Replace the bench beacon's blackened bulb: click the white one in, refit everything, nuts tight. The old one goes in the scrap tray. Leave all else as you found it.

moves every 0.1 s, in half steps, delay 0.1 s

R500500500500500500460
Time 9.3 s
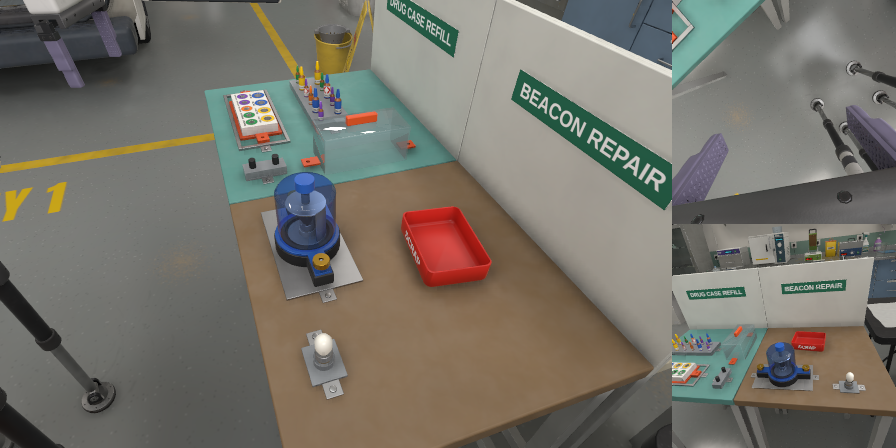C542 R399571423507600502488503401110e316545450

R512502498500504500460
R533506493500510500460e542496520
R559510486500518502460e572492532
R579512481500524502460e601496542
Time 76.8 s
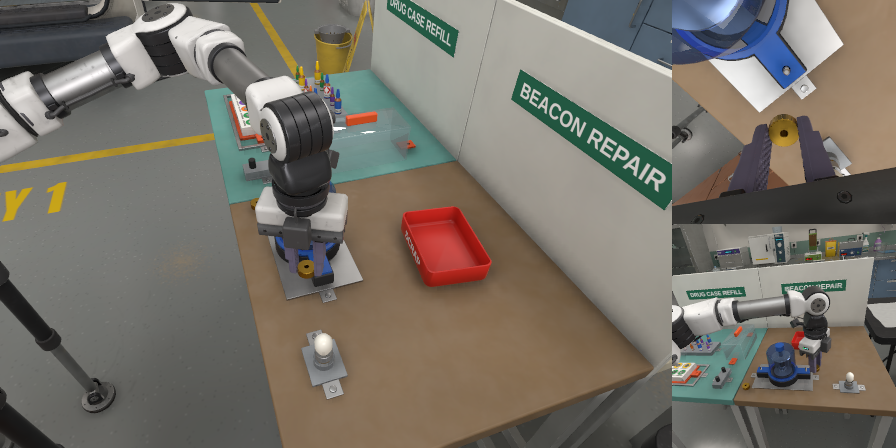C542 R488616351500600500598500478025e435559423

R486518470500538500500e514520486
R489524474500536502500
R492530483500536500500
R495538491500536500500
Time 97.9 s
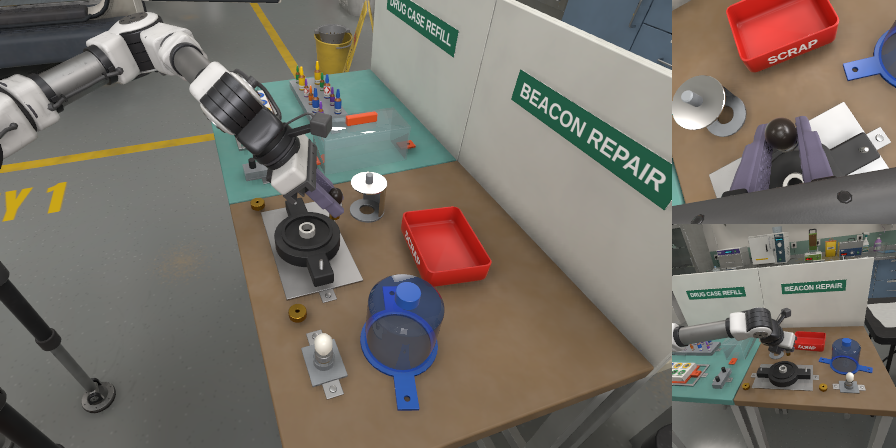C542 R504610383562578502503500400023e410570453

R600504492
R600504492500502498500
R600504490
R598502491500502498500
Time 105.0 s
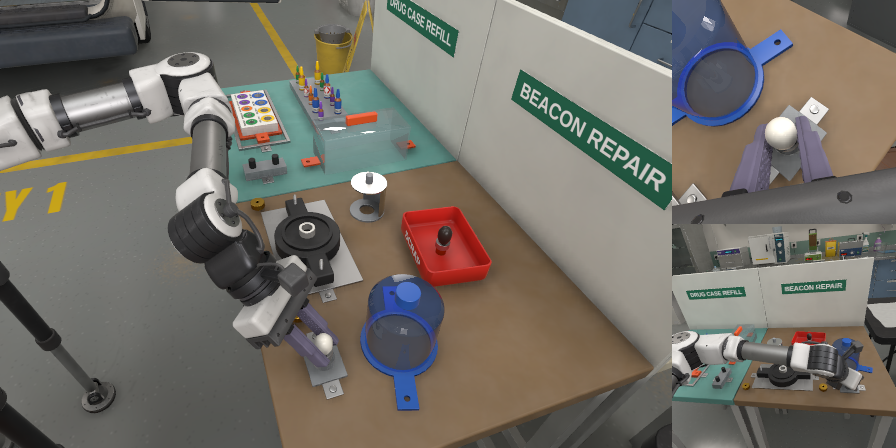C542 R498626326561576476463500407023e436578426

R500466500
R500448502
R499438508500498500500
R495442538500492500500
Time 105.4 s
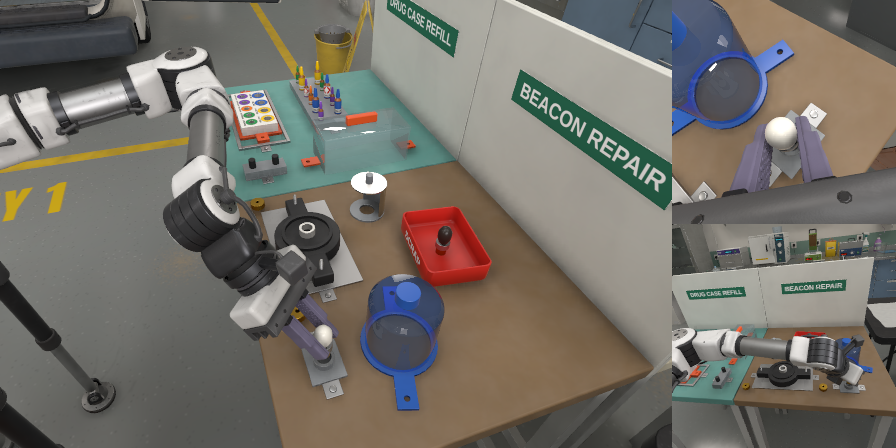C542 R498620326561576476463500407023e436575426

R490458571500486500500
R489478595500480500500
R485492605500478502500
R485498609500478500500
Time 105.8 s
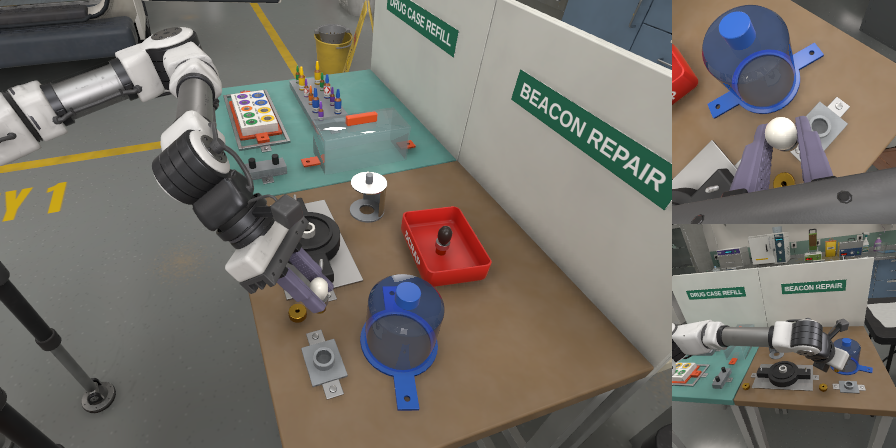C542 R496611339563576482472500404023e429570434

R485500611500478500500
R485502611500478500500
R485502609500478500500e432498555
R485502605500478500500e433498549
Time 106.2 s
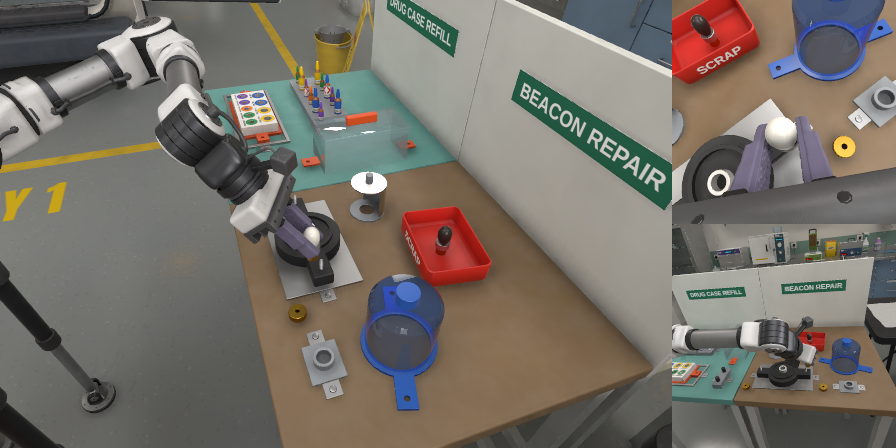C542 R492610366565576493490500400023e412570452

R486506597502480502500e438498542
R491520567502488502500
R495532534500494500500
R499524510
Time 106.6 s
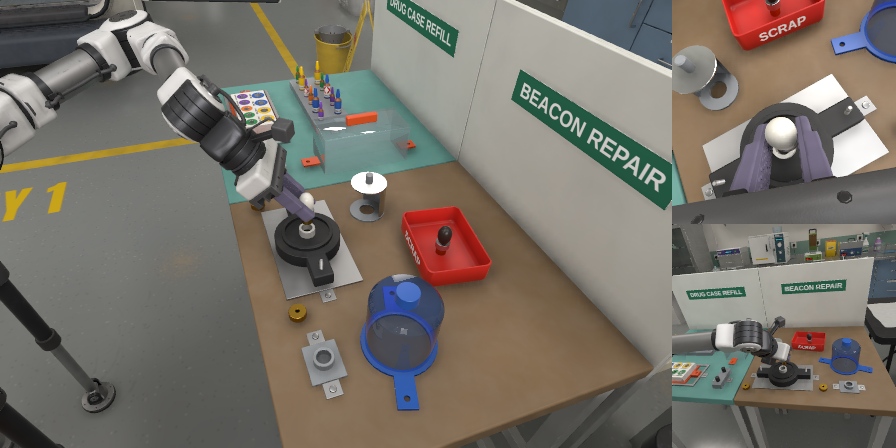C542 R489612383565576501502500400023e403571458

R500508502
hold
hold
R500510500
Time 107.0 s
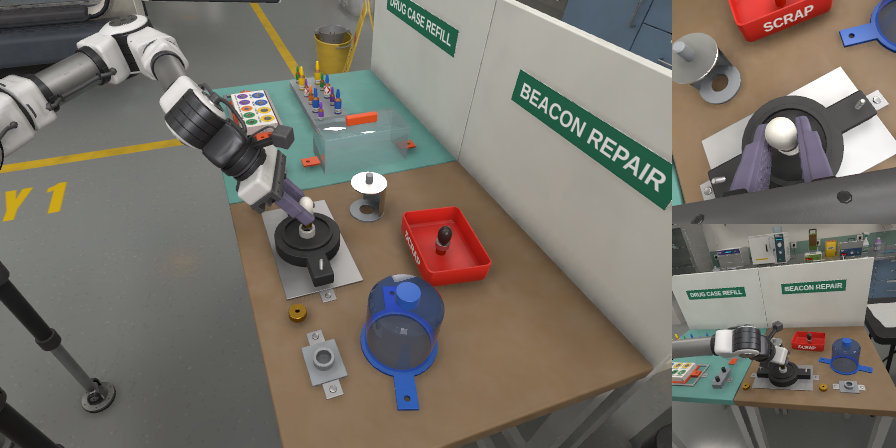C542 R489615384565576502503500400023e402573458

R500520502
R500524500
R500522500
R502520500
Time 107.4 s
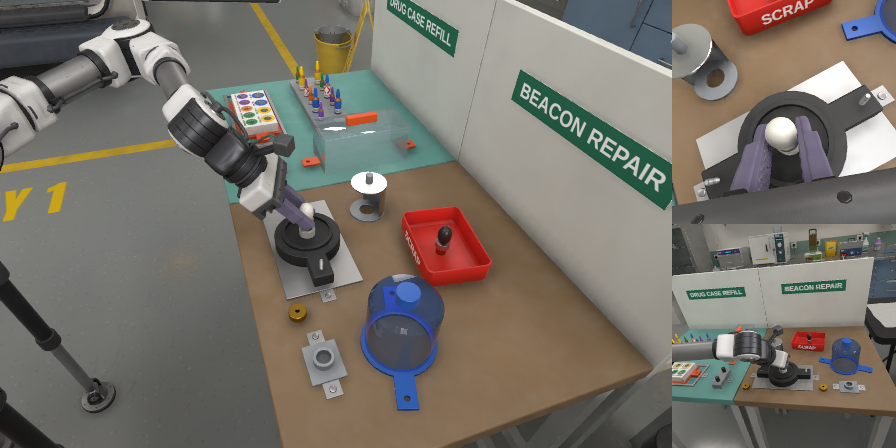C542 R489619384565576502503500400023e402575459

R504518501
R506526501
R506532501
R506534501
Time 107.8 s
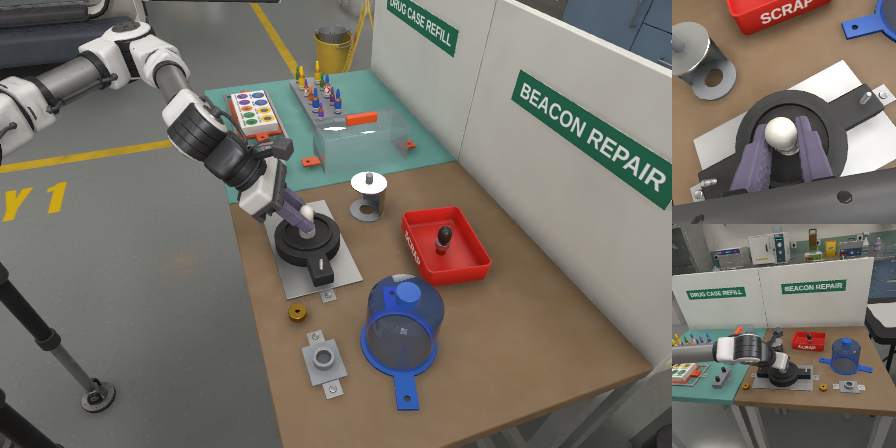C542 R489620384566575502503500400023e402576459

hold
R508532501
hold
R508530501
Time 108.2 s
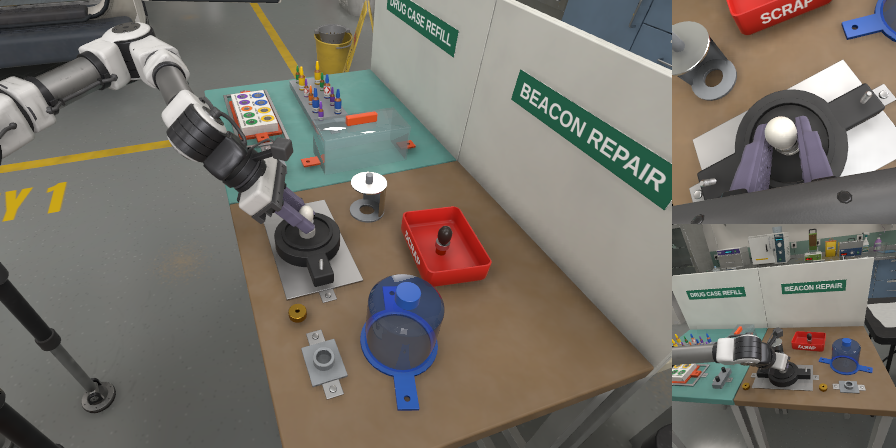C542 R489620384566575502503500400023e402577459

R504518501
R500504500
R500500500
R500498500
hold
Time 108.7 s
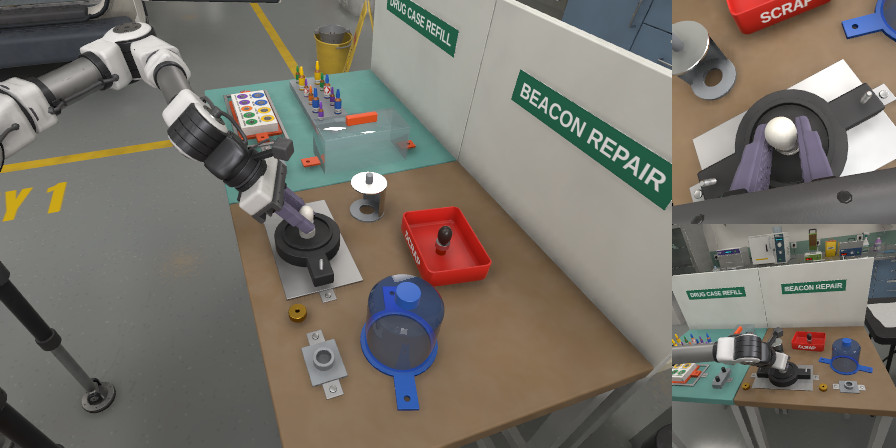C542 R489620384566575502503500400023e402576459

hold
R500500500
R500500500500500502521
hold
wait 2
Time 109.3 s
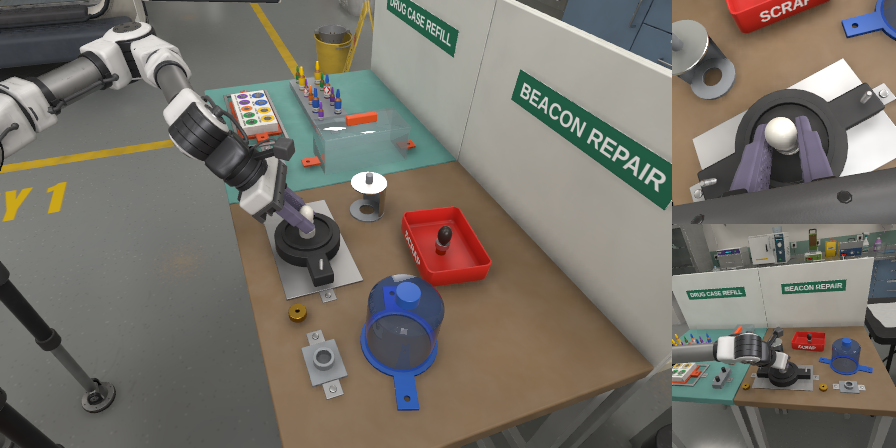C542 R489620384565576502503500400023e402576459

hold
hold
R498498500
R490482501
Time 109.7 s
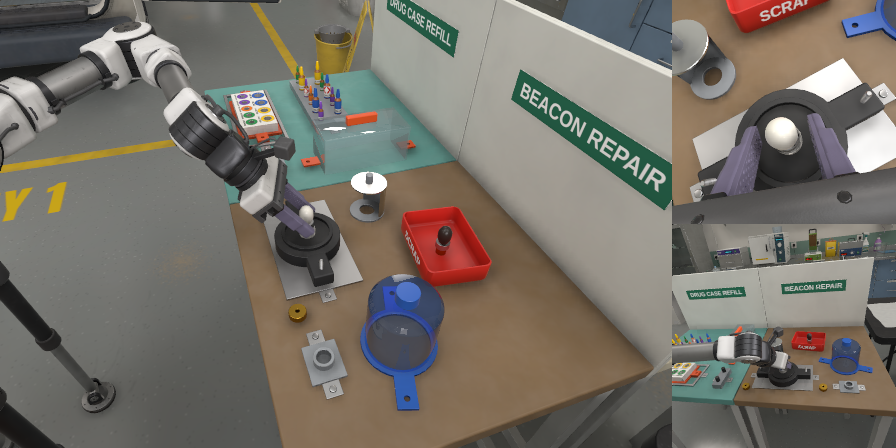C542 R489620384565576501503500400044e402576459

R482462501
R474438500
R475426507500498500492
R506438527502492498500
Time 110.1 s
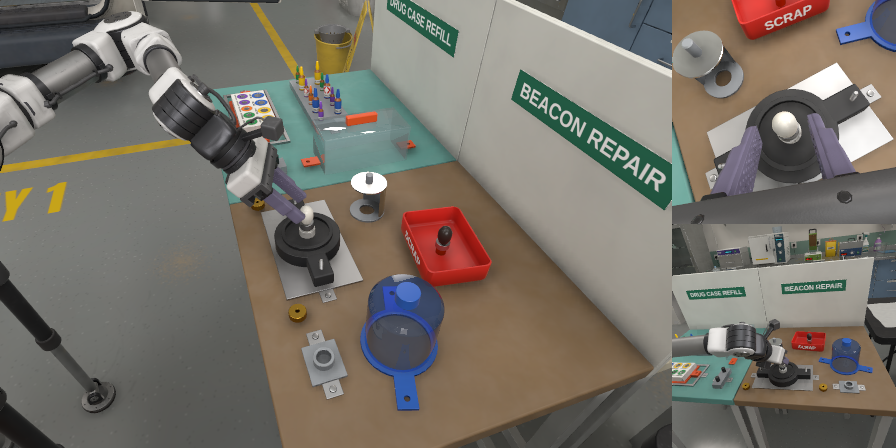C542 R485610384565576501503500400044e400572459

R544458549500488498500
R566480560500488500500
R574496563500488498500
R575506559500488498500
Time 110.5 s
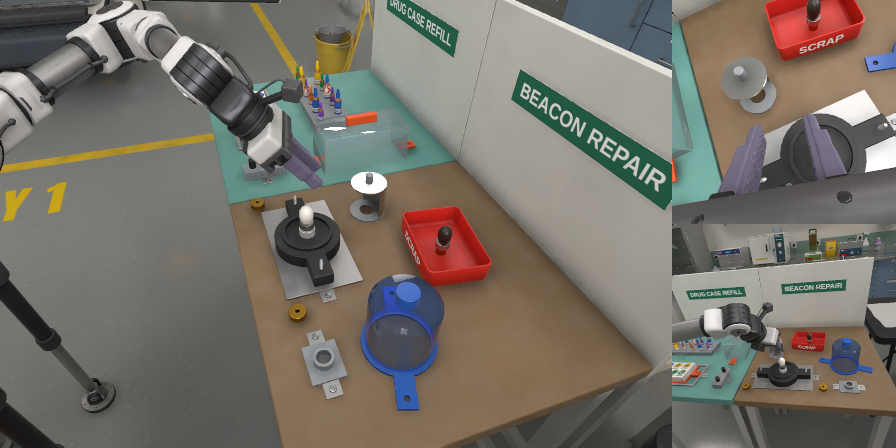C542 R494602395565576507511500401036e398567459

R569510556500490498500
R554510546500494498500
R538506532500496498500
R520504515
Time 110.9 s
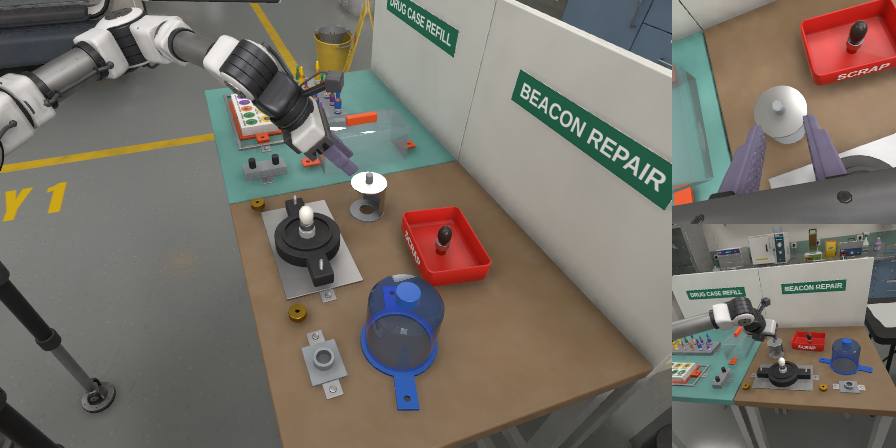C542 R507604406565575511517500401036e402570458

hold
R500500500
hold
R502502500
R510512501
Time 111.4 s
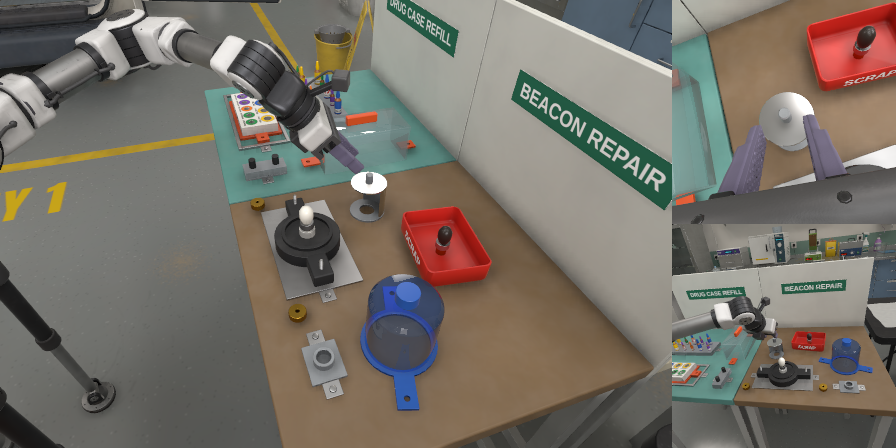C542 R509604407565575511518500402036e402570458

R520524505
R527532506
R530534504
R526530504
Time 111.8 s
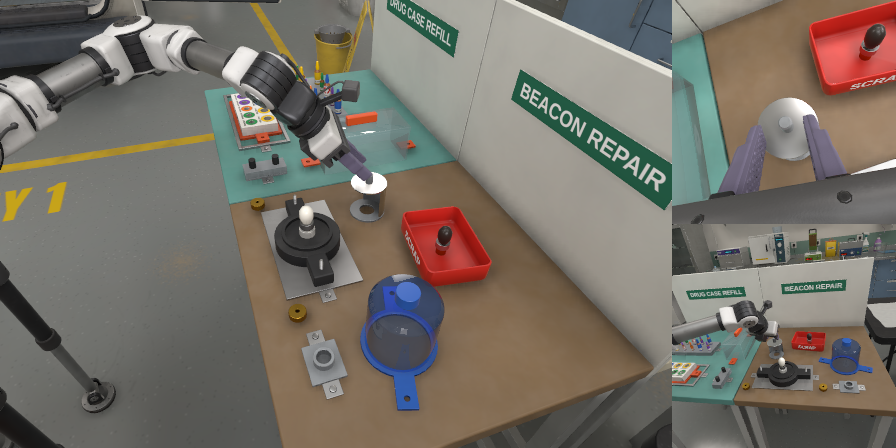C542 R514609408565575511518500402036e405573457

R518522504
R510510501
hold
R500500500
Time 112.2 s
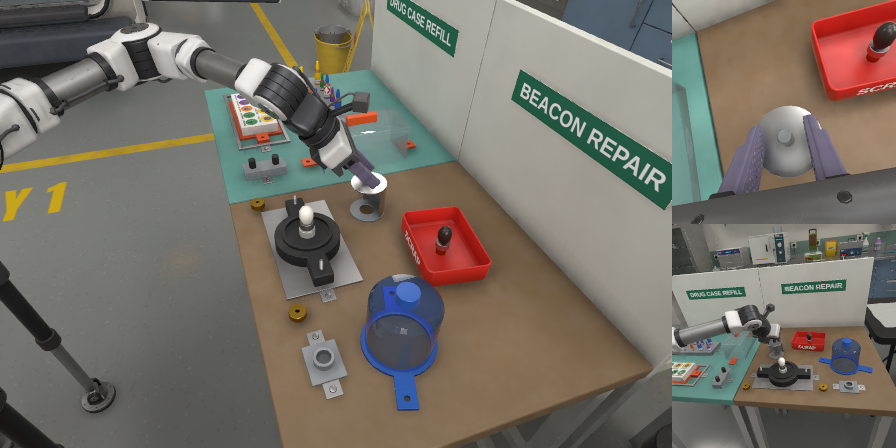C542 R517613408565575511518500402036e407575456

R500500502502500500473
hold
R500500500500500500500
hold
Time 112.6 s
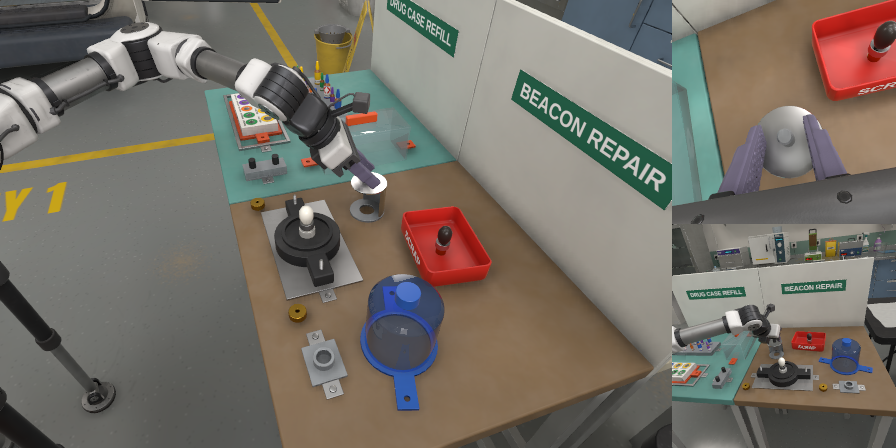C542 R517613408565575512518501402036e407575455

hold
hold
hold
hold
R500500500500500500495
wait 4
R498478498
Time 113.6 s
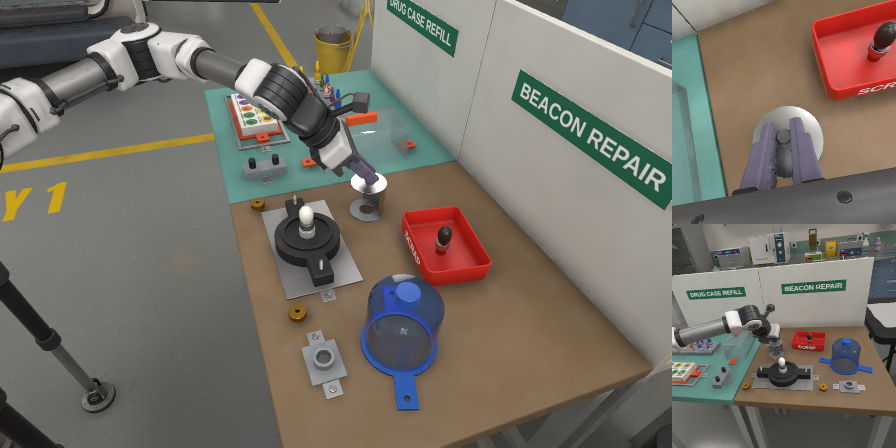C542 R517613408565575512518500402013e407575456

R497452495
R488428488e497454495
R478414481500502500500
R471408476500506500500
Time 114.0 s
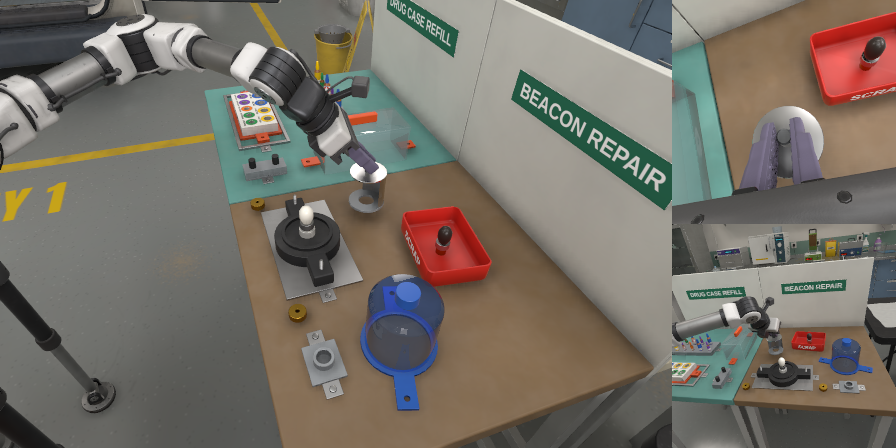C542 R516605407565575512518500402013e407570455

R464414469500506500500
R450432455500508500500
R437452443500510500500
R428476437500510500500
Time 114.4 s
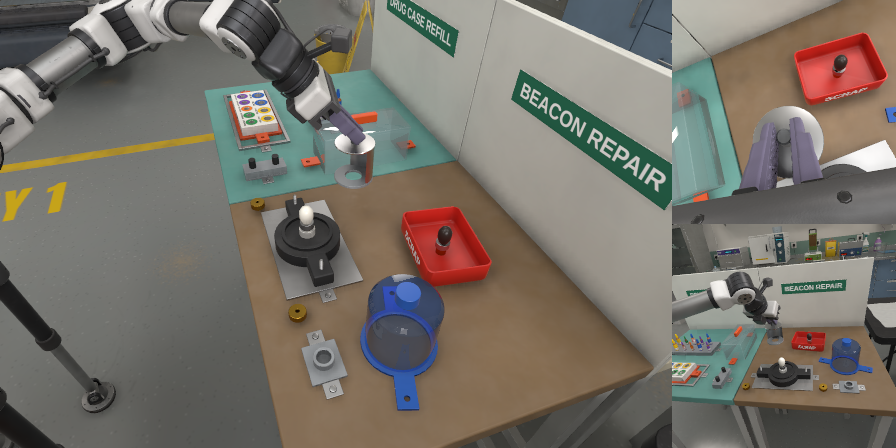C542 R507587400566575509513500401013e404560455

R426494437500510500500
R437510445500508502500
R453522459498506502500
R475532478
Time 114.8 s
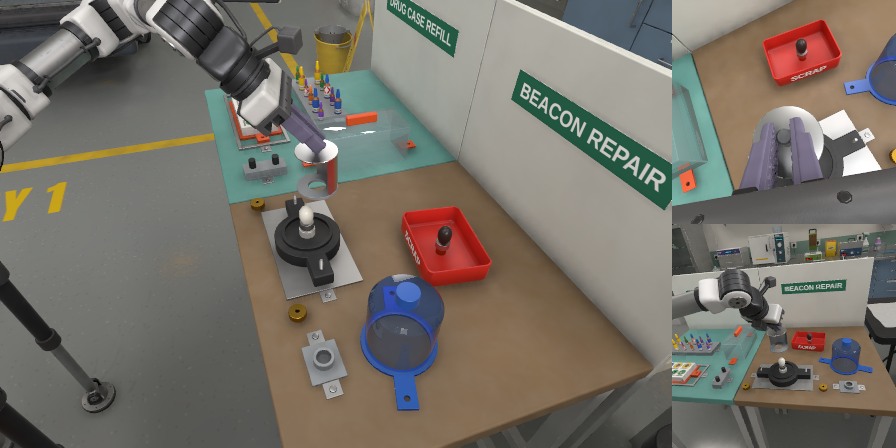C542 R491585386566575504505501400013e401557455

R491538493
R498544498
R500548500
R500548500
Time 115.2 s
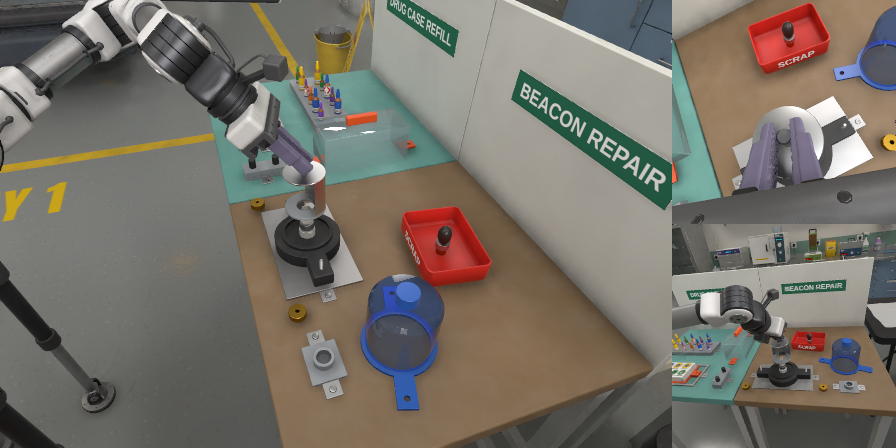C542 R489592384566575503504500400013e401560456

R500542500
R500524500
hold
hold
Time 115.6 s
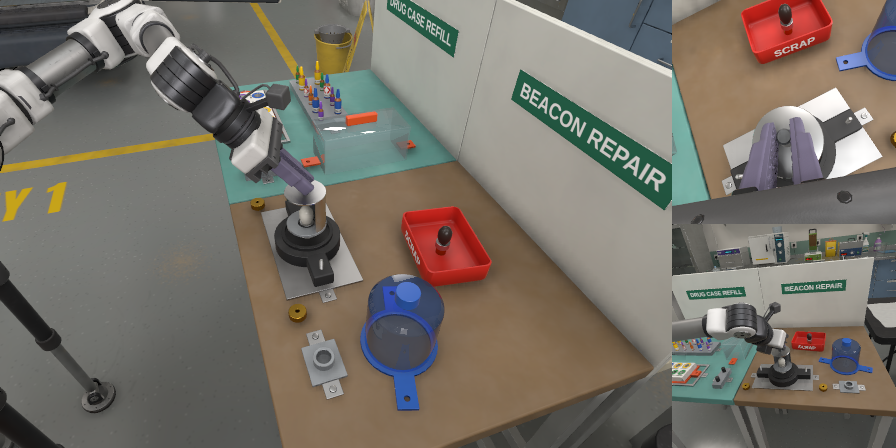C542 R489600384566575503505500400013e401564457

hold
R500506500
R500512500
R498516500
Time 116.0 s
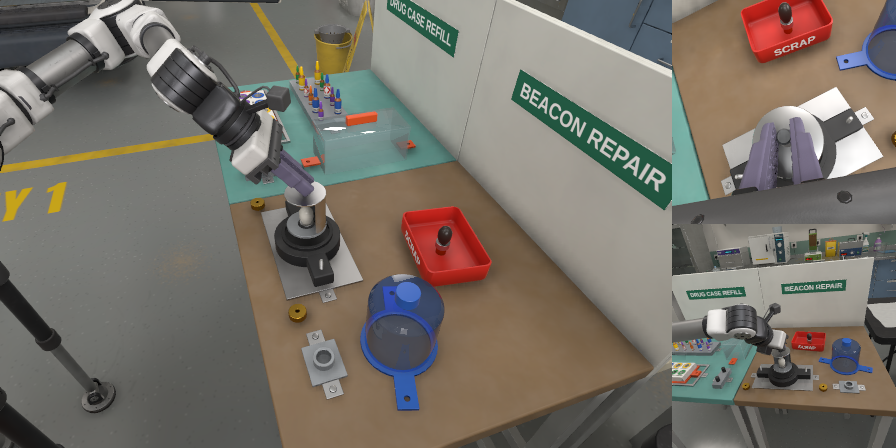C542 R489601384566575503505500400013e401564457

R498516500
hold
hold
hold
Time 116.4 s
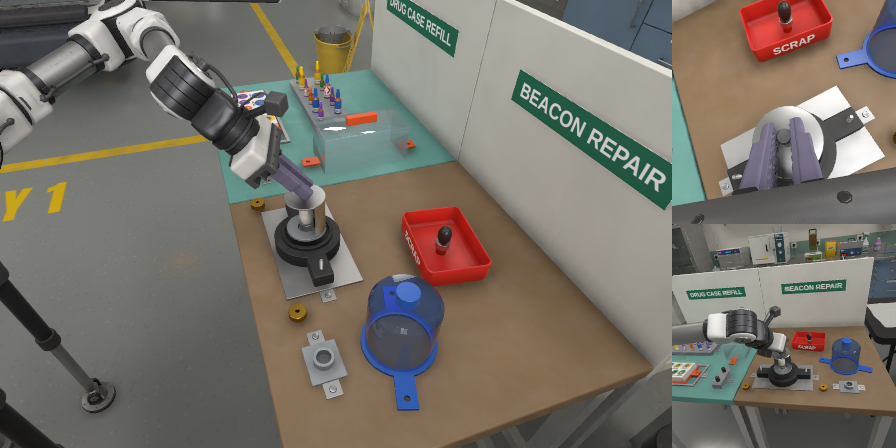C542 R489602384567574503505500400013e401565457

R502504502
R501498504
hold
R500496502
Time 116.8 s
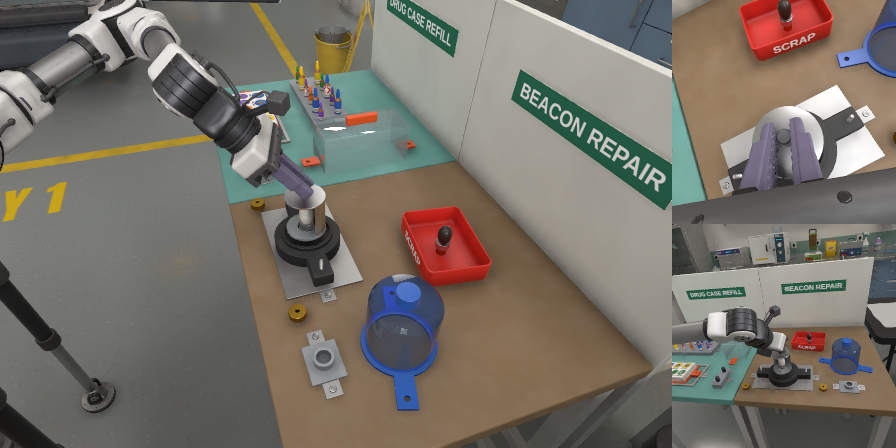C542 R489602384566575503505500400013e401565458

hold
hold
R500500498
hold
hold
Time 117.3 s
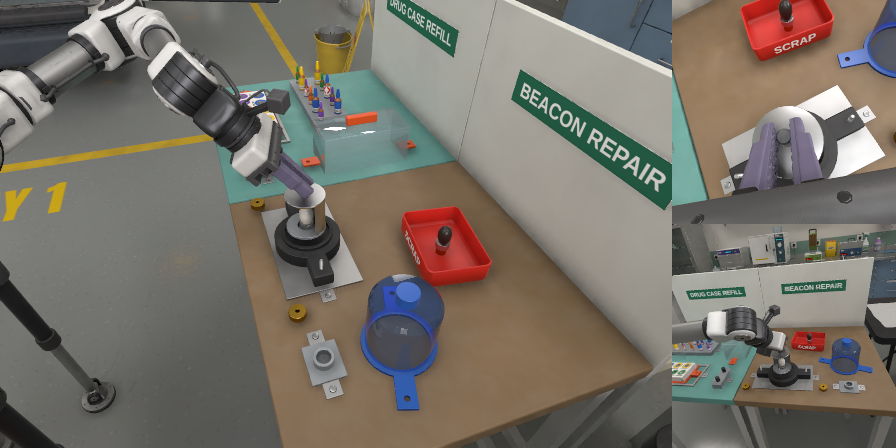C542 R489602384566575503505500400013e401565457

hold
R498502500
R498506500
R500508500
R500508500
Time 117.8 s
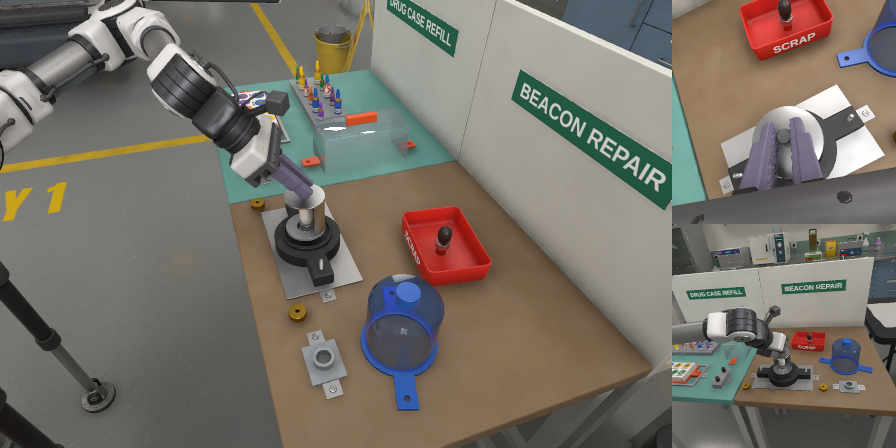C542 R489602384566575503505500400013e401565457

R502510500
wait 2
R502504500
R502498500
hold
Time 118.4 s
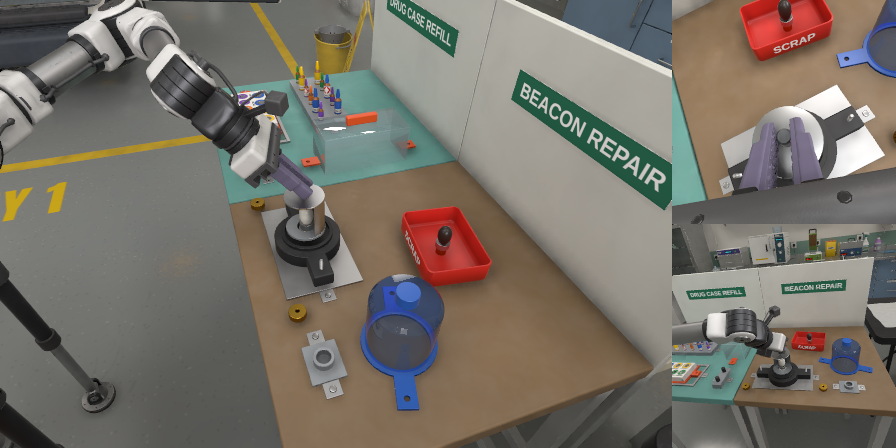C542 R489602384567575503505500400013e401565458

R502498500
hold
hold
R500502500
R500504500
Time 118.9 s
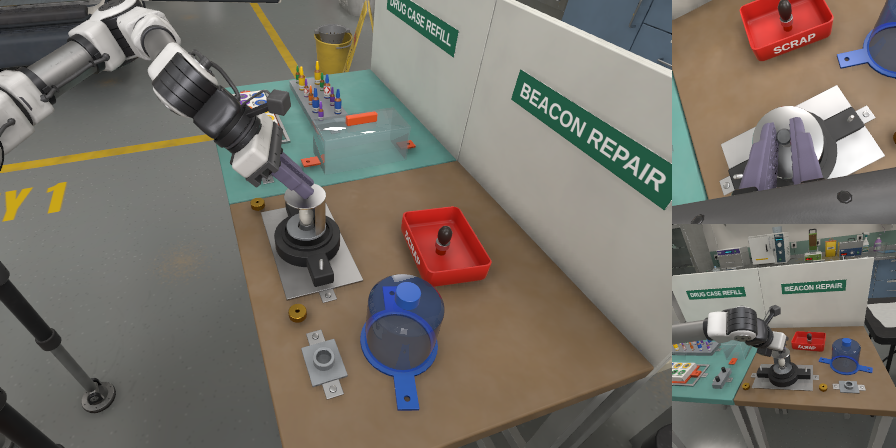C542 R489602384566575503505500400013e401565457

R500506500
R500506500
hold
hold
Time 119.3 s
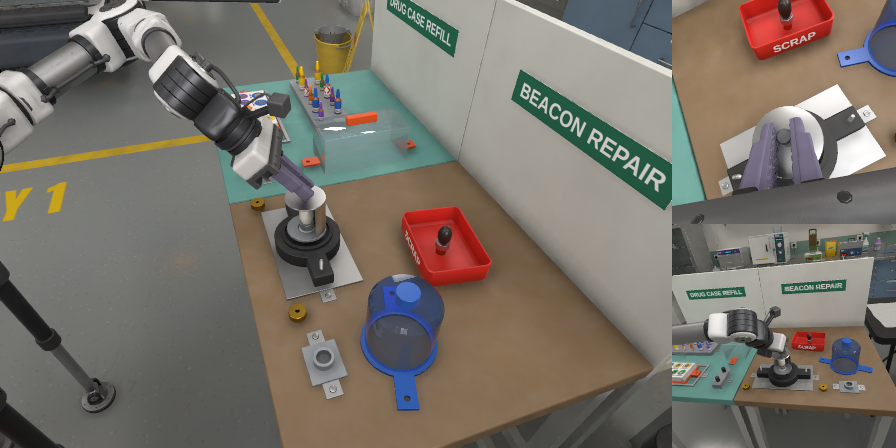C542 R489603384566575503505500400013e401566457

hold
R500510500
R500518500500500500523
R500516500
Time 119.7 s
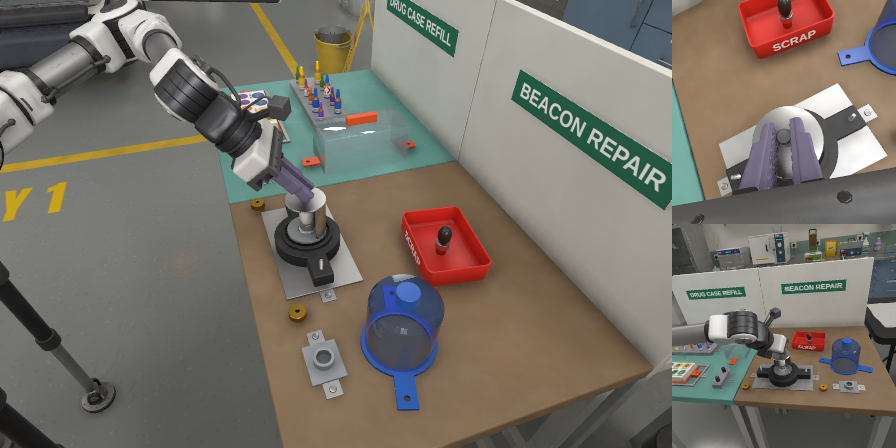C542 R489605384566575503505500400013e401567458

hold
hold
hold
hold
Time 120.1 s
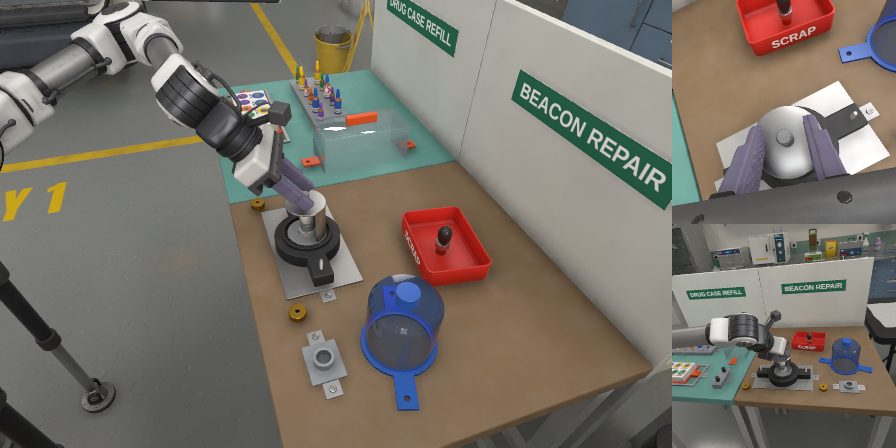C542 R489606384566575503505500400036e401567458

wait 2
R488480498
R479460493500502500518
R490450472500506500500
R511452447500512500500
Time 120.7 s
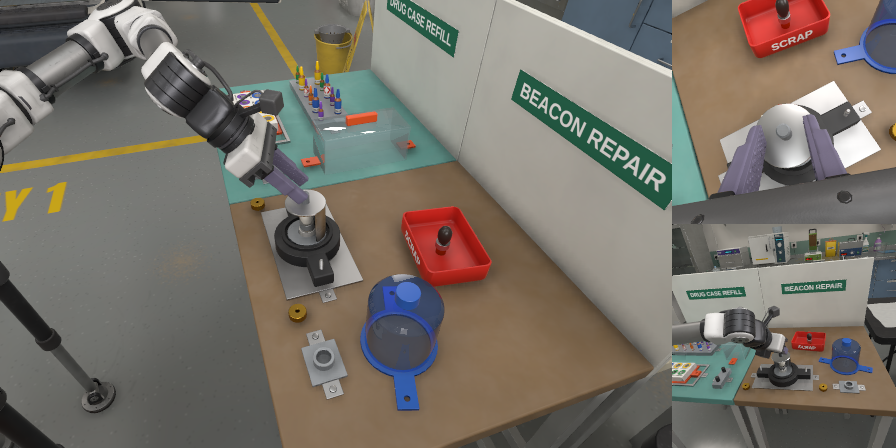C542 R486601383566575502504500400038e400565458

R535468426500516498500
R552486416500518498500
R561496414500518498500
R563500414500518498500
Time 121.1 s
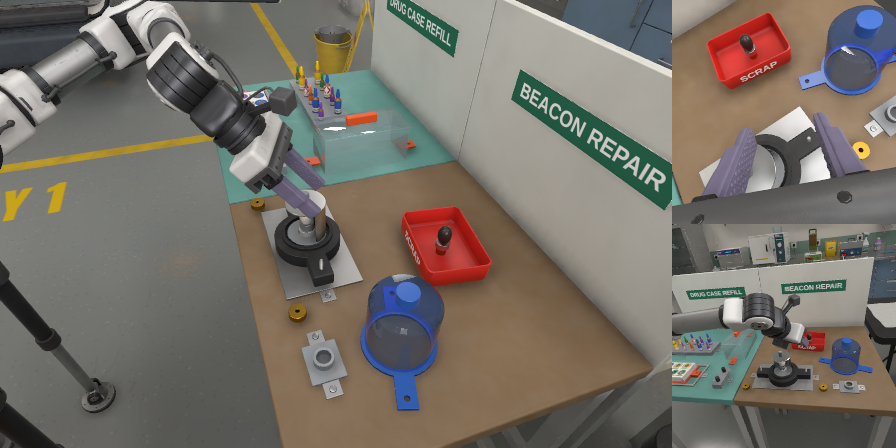C542 R495595367566575494492500400054e411561450

R563502414500516498500
R561504414500514500500
R558508415500514500500
R555510423500512498500
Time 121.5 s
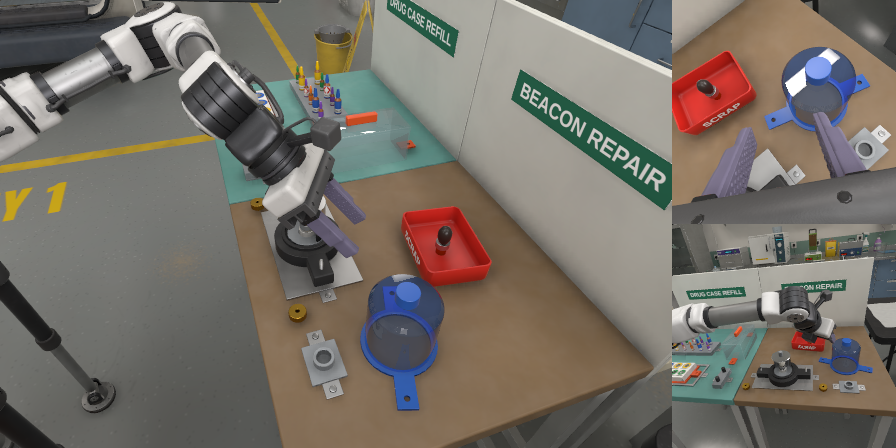C542 R508595348565575487480500402054e426562436

R545508440498510498500
R530506458498508498500
R515504480
R505500493
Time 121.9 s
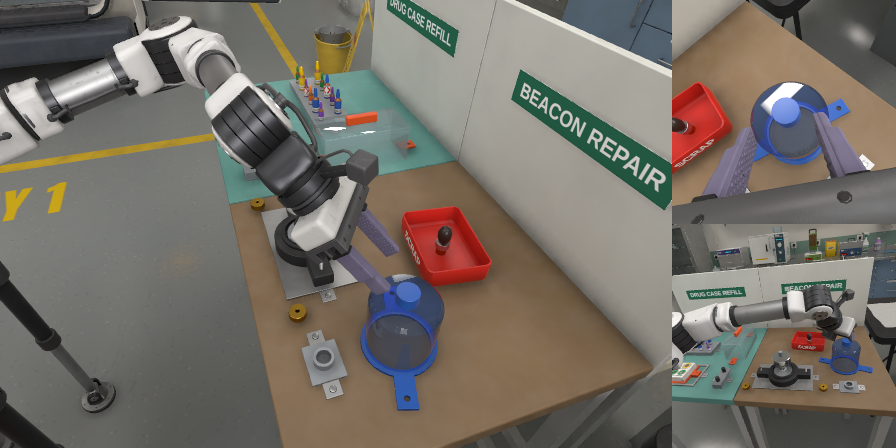C542 R517597337565574482474500404054e434564425

hold
hold
R510514499
R523528497
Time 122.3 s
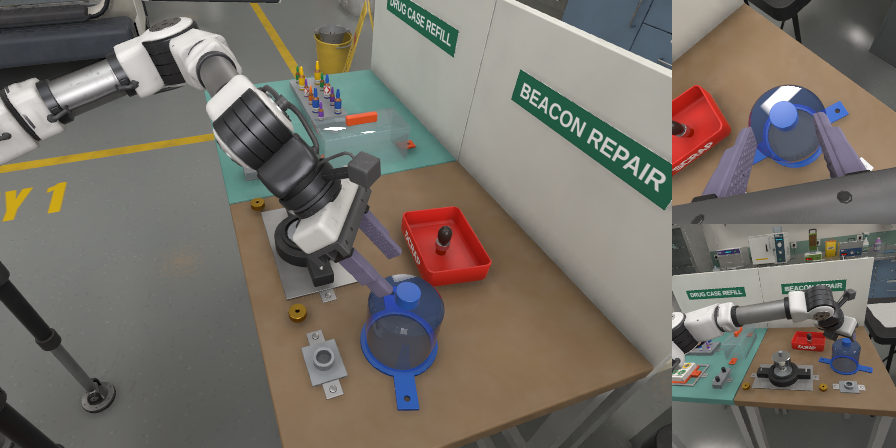C542 R517597336565574482474500404054e435564424

R529538494
R531538492
R525530491
R519522495
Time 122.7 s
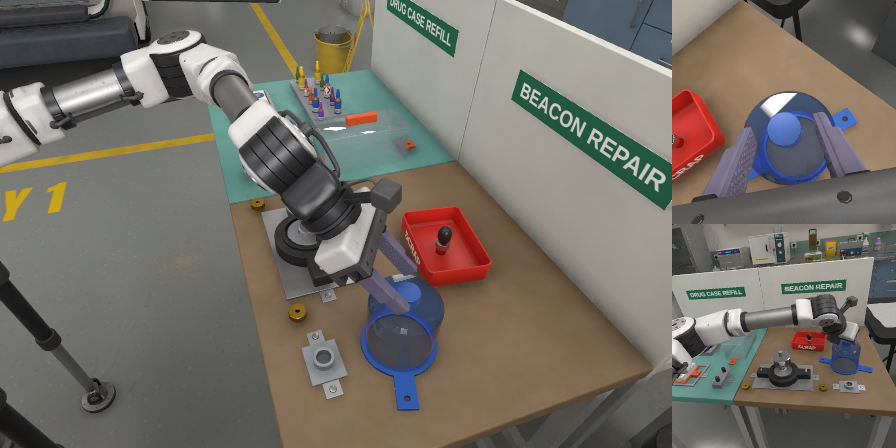C542 R523605335565574482474500404054e437568422

R510510497
hold
hold
R500500500500500500472
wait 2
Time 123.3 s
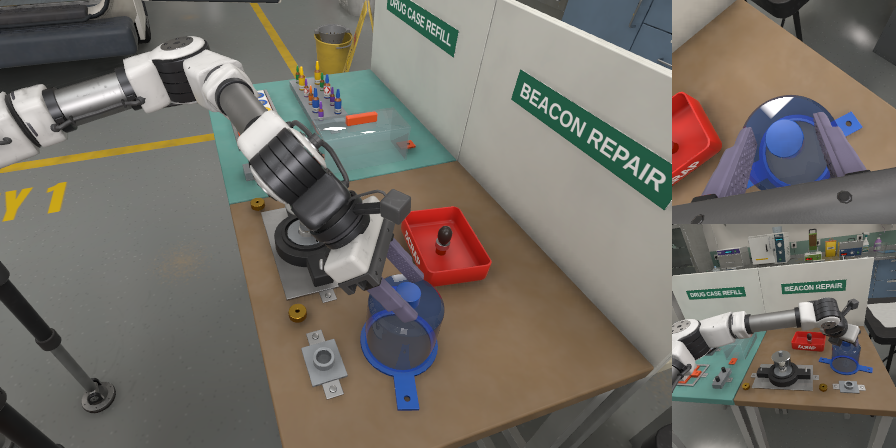C542 R525607334565574482474500404054e439570420

hold
hold
hold
hold
R500500500500500500492
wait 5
R500476500
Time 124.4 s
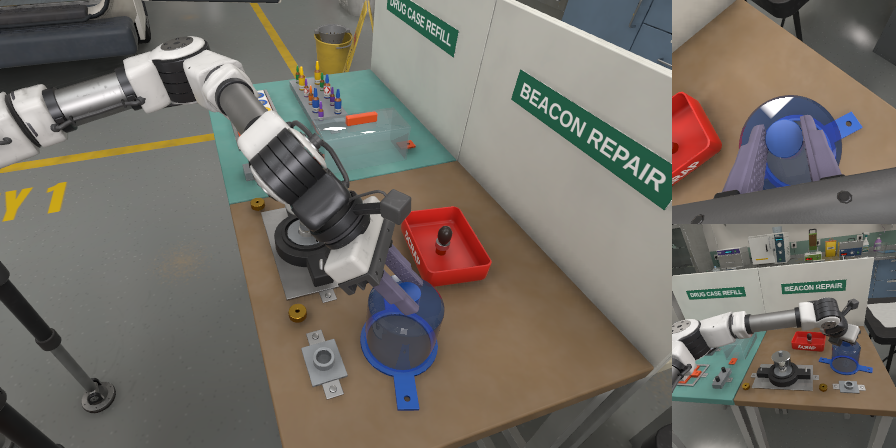C542 R525607334565574482474500404031e439570420

R497448504
R490422513500496500500
R482412530500494500500
R470412544500492500500
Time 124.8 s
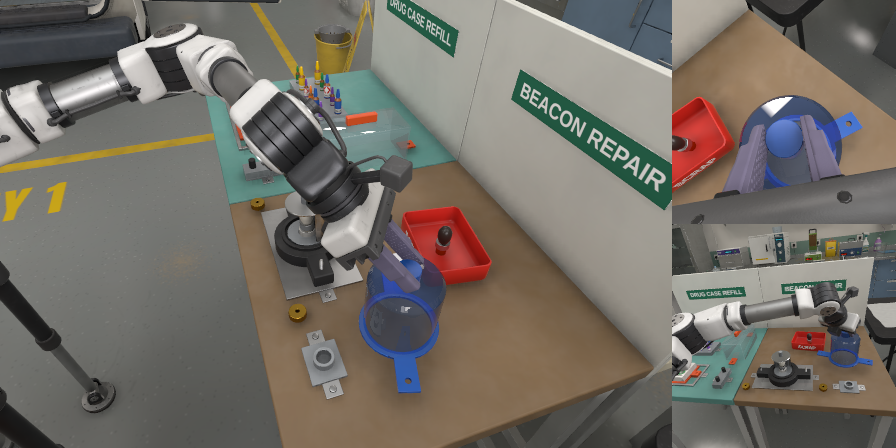C542 R524595336565574483475500403031e438565420

R459418559500488500500
R452426566500486500500
R450434570500486500500
R447448577500486500500
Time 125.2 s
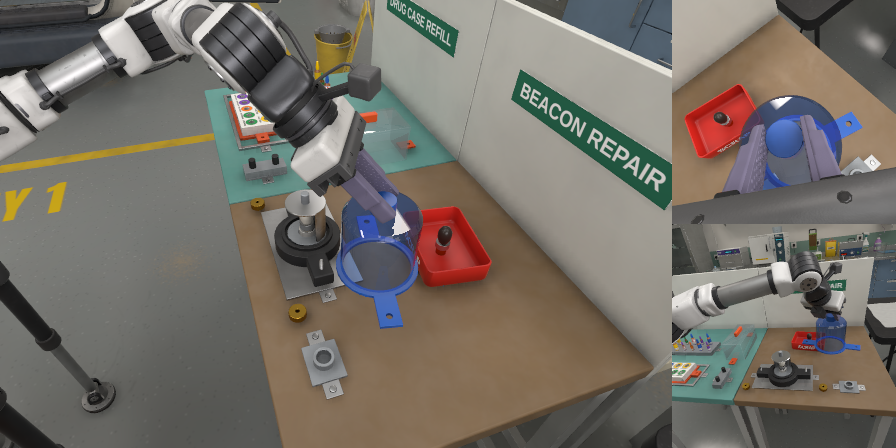C542 R515578349567574489484500401031e430555428

R444462583500486500500
R439478586500486500500
R437490590500486500500
R437498592500486502500
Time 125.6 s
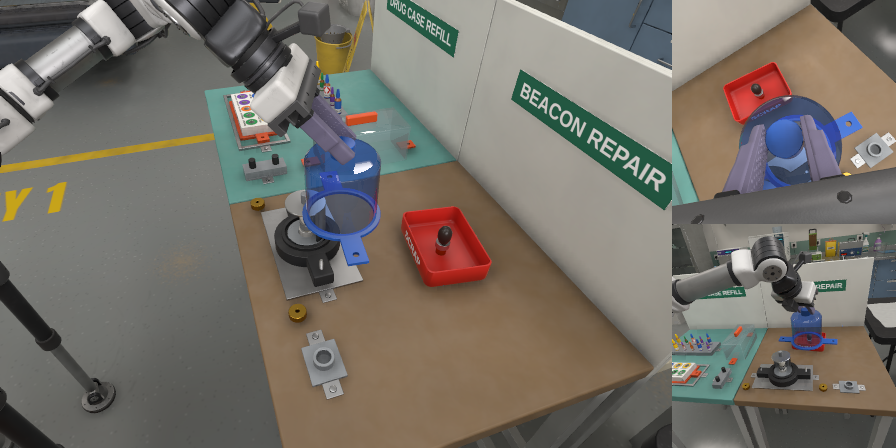C542 R502571367568573496494500400031e417551441

R439506586500486502500
R454530566500488500500
R470556542500492500500
R485574520
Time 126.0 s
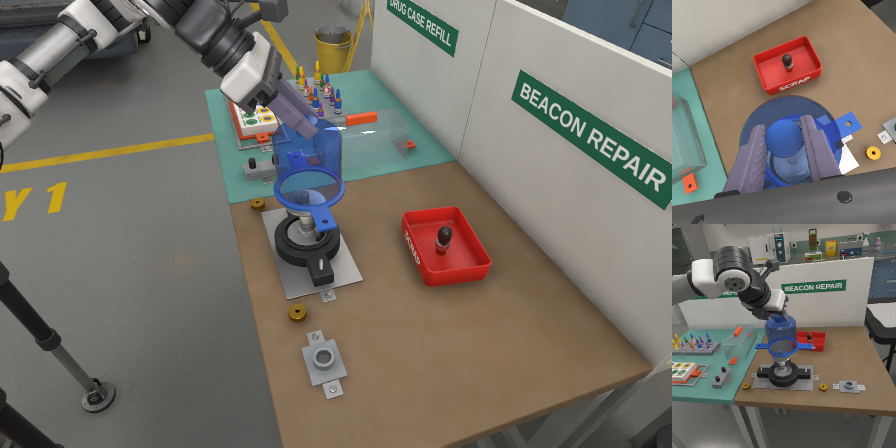C542 R491574383568573502503500400031e403553453

R495576507
R500566502
R500552500
R498528498
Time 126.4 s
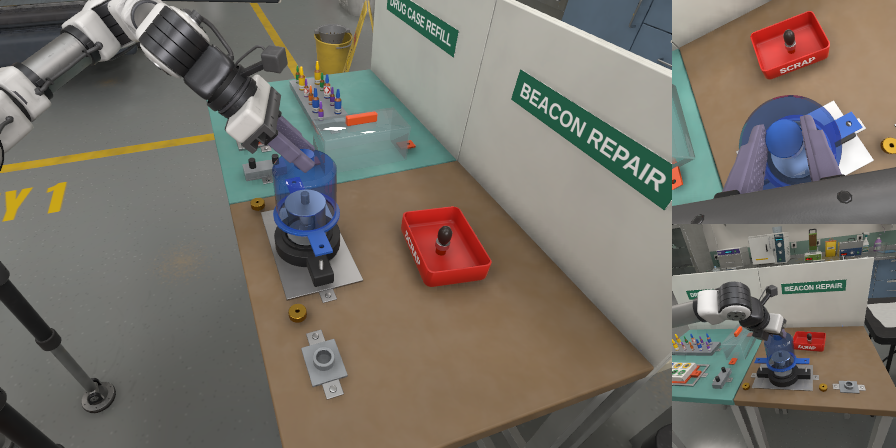C542 R490591384568574502504500400031e400561457

hold
hold
hold
R500502500
R502506500
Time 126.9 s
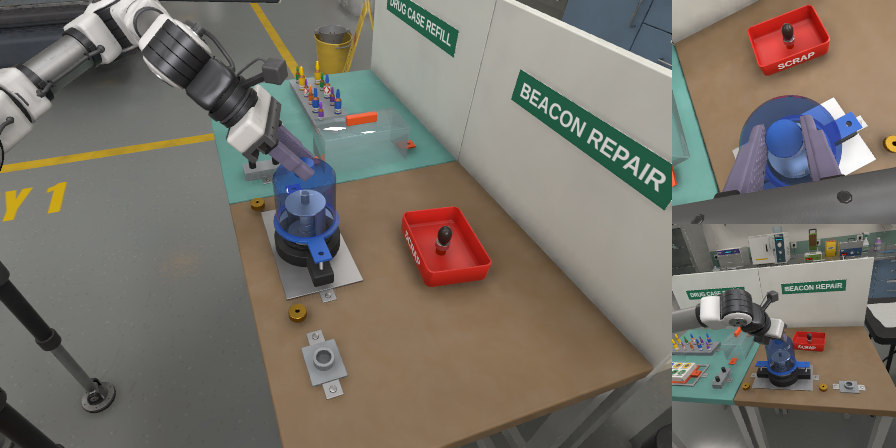C542 R490592384568574502504500400031e401561457

R502508500
R500508500
R498508500
R500508500
